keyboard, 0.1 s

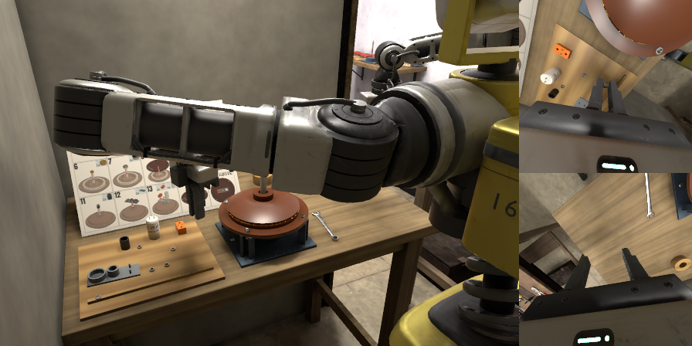R 302 344 925, 0 100 0, -99 0 -10, 58. L -139 424 712, 0 100 0, 68 0 -73, 11. Base. Camera 542, 0 42 91, 100 1 0

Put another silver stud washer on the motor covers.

L> d17 r7 w16 q2 x3
